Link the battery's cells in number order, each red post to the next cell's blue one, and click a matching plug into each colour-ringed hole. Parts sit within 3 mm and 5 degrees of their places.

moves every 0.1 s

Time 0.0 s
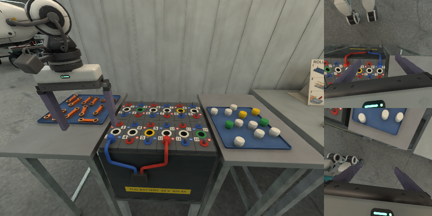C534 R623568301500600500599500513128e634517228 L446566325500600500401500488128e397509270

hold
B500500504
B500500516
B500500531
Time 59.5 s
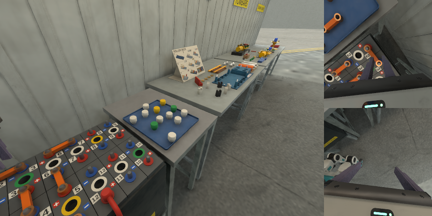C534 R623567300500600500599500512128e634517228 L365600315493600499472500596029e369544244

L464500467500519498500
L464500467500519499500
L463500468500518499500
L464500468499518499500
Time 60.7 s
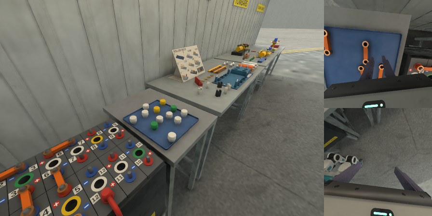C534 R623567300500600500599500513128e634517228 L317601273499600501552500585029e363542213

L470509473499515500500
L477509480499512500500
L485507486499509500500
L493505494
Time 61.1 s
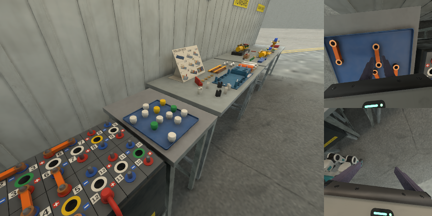C534 R623567300500600500599500512128e634517228 L309605265501600500565500576029e363542213

L497505499
hold
L500501500
hold
hold
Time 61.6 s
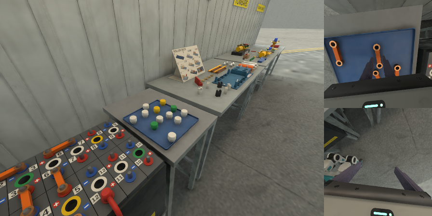C534 R623567300500600500599500512128e634517228 L308606265500600500565500576029e363542214

L501516500
L502530500500500500471
L501524499
L500510500
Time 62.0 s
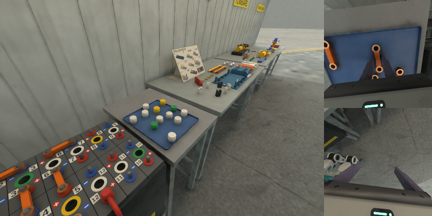C534 R623567300500600500599500513128e634517228 L309614265500600499565500576029e363543213

hold
hold
hold
hold
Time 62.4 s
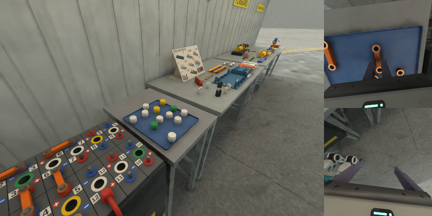C534 R623567300500600500599500512128e634517228 L309615265500600500565500576017e363543213

hold
hold
L500490500
L501479501500501500500
L509469505500507500500
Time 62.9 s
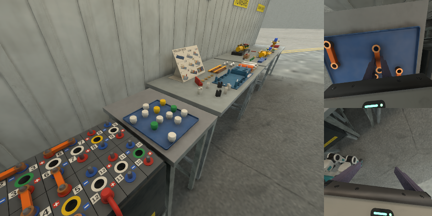C534 R623567300500600500599500512128e634517228 L309611265500600500566500576017e363543213

L519466511500512500500
L532474519500515500500
L542486526500517500500
L547495528500518499500
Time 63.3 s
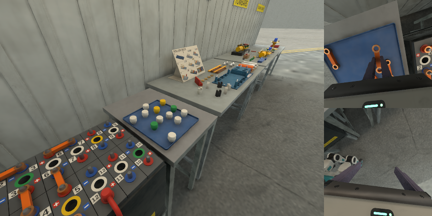C534 R623567300500600500599500512128e634517228 L322600273499600500580501560017e363541210

L549499528500518499500
L549500529500518499500
L548500529500518499500
L548500529500518499500
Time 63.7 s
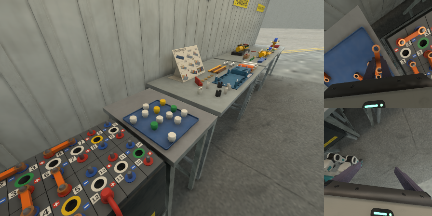C534 R623567300500600500599500513128e634517228 L343599285499600500593501536017e363542213

Re500500500 L548500529500517499500e500501520
L548500529500517499500e501500523
L548499530500518499500
L548501529500518499500
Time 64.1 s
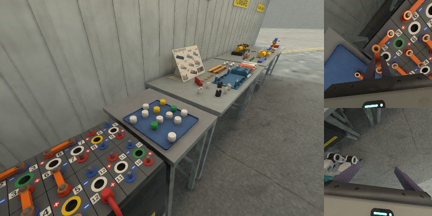C534 R623567300500600500599500512128e634517228 L363600298500600500600500510017e363543223

L548500529500518500500
L548499528500517500500
L548499529501517499500
L547500529501518499500e512501537
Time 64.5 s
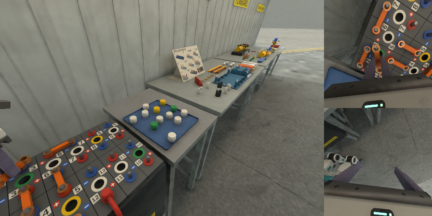C534 R623567300500600500599500513128e634517228 L385600310500600500599500483017e367545238

L547500529500518500500e515498539
L547499529500517500500e518500539
L548499529501517500500
L548500528501518499500
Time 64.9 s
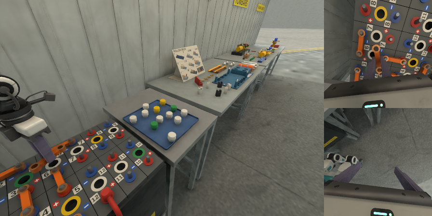C534 R623567300500600500599500512128e634517228 L405599322500600500591500458017e375545255

L547500528500518499500
L544500527500516500500
L539500524501514500500
L530500518501511500500
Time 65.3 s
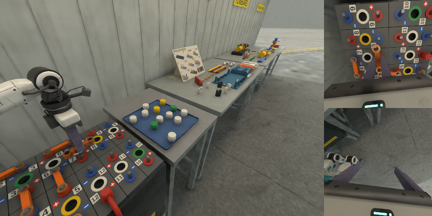C534 R623567300500600500599500512128e633517228 L424600334500600499577500437017e387545270

L521501513501508500500
L511503507
L503505502
L500504499500500499500
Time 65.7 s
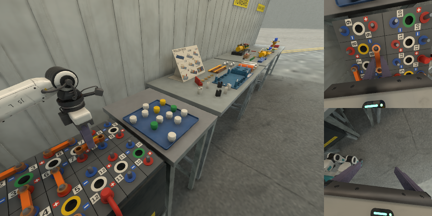C534 R623567300500600500599500512128e634517228 L430601337500600500573500431017e391545274

hold
L500499500
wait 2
L499501499
L498502499
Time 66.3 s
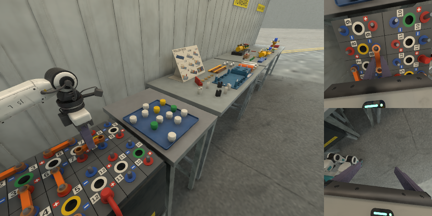C534 R623567300500600500599500512128e634517228 L430601337500600500573500431017e391546274

L498504500
L499506500
L500511500
L500516500
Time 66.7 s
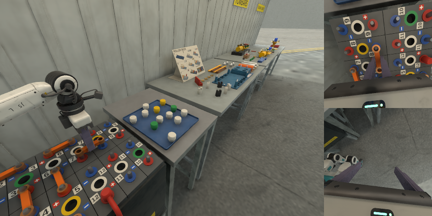C534 R623567300500600500599500513128e634517228 L430605337500600500573500431017e390547273

L500516500
L500513500500500501512
L500507500
L500502500
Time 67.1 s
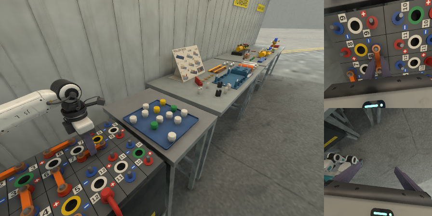C534 R623567300500600500599500512128e634517228 L430610337499600500573500431018e391549273

hold
hold
hold
hold
hold
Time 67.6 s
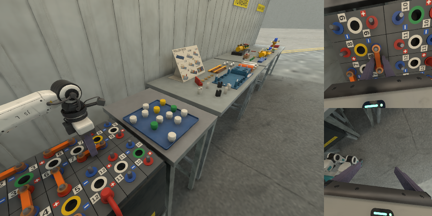C534 R623567300500600500599500513128e634517228 L430610337499600500573500431029e391549273

L500491500
L498481499
L488476493501496499500
L476478484502492498500
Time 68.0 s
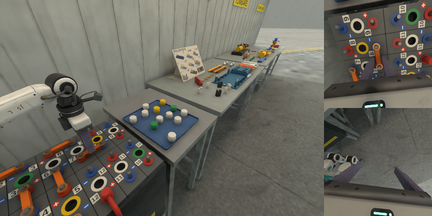C534 R623567300500600500599500512128e633517228 L427604336500600500574500433029e388547272

L465485478502490498500
L459494473502488498500
L456499472502487498500
L455500472503487498500
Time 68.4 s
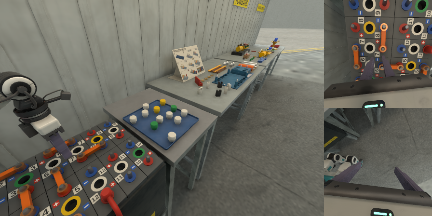C534 R623567300500600500599500512128e634517228 L411600325503600505585500447029e375546256

L456500472503488498500
L456500471502488499500
L456500472502487499500
L456500472503487499500
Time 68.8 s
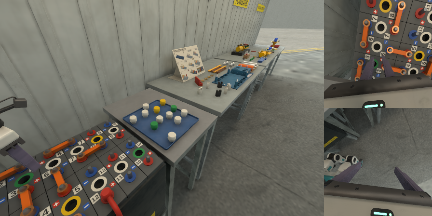C534 R623567300500600500599500512128e634517228 L391600313504599510593500464029e366545236

L455500472503487499500
L455500471503487499500
L455500472503488499500
L456500472503488500500
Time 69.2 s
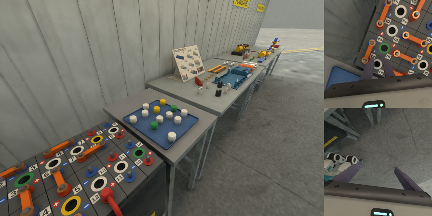C534 R623567300500600500599500512128e634517228 L372600301503599516598500482029e363542216

L455500472503487500500
L455500471503487500500
L455499471503487500500
L455500471503487501500e505494472
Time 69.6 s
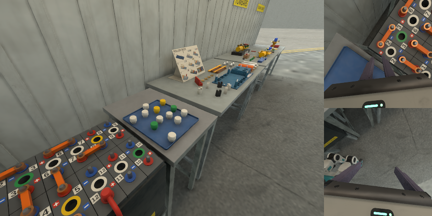C534 R623567300500600500599500513128e634517228 L352599288500598521600500502029e364539200

L455500471503487501500e506496475
L455500472503487501500e506497478
L455500471503487501500e506498481
L454500472504487501500
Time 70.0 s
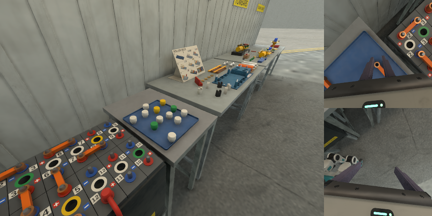C534 R623567300500600500599500513128e634517228 L332600276494597525598500521029e367537190

L454500471503487501500
L454500471503487502500
L455500471503487502500
L455499471503487502500
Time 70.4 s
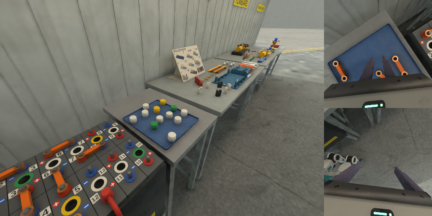C534 R623567300500600500599500512128e634517228 L312600263488595528592500540029e368536186

L454500471503487502500e500503500
L454500471503487502500e498504504
L454500471503486503500e496503507
L454502471502486503500e497504510
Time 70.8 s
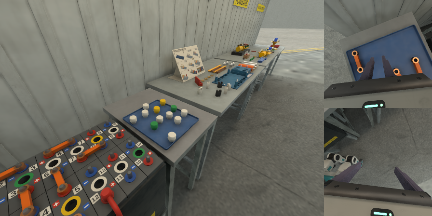C534 R623567300500600500599500512128e634517228 L292600251480593530582499558029e367537188

L457504473502488503500
L462507477502489503500
L470507482502491503500
L480506488501494502500
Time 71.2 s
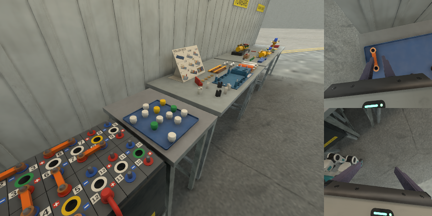C534 R623567300500600500599500513128e634517228 L276602240472592529571500570029e365539195

L490505494500497501500
L497505499
L499504500
hold
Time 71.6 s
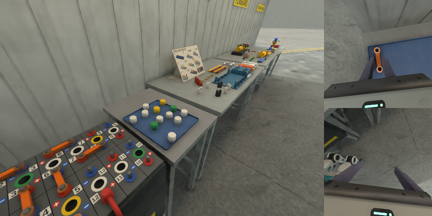C534 R623567300500600500599500513128e634517228 L273604239471591528570500572029e365540197

L500500500
hold
L500502500
L500516500
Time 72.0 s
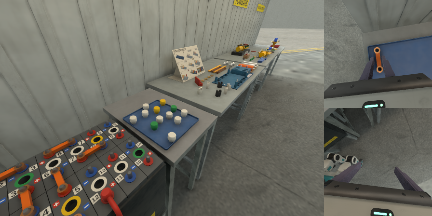C534 R623567300500600500599500513128e634517228 L273605239471591528570500572029e364540197

L500529500500500500470
L500523499
L500510499
hold
